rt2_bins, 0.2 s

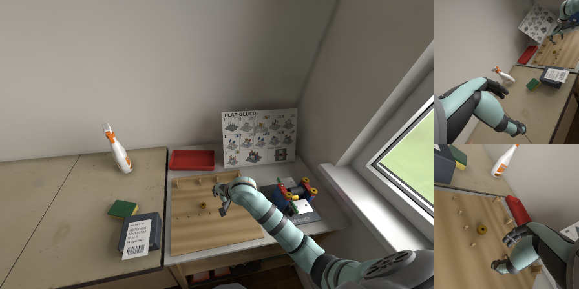R 443 -196 786, 0 0 -100, 98 20 0, 40, tips 13 13 105, 18 66 106, 4 66 106. L 358 380 1119, 0 0 -100, -87 50 0, 64, tips 13 -1 104, 17 -78 106, 3 -77 105. Base. Head -22 36. Camera 127 -32 1399, 69 -30 -66, -37 -93 4

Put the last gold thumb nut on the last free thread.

0 141 159 114 128 128 143 129 128 128 128 128 128 128 128 128 128 128 128 128 128 128 128 53 128 128 128 128 128 128 128 128 128 128 128 128 128 128
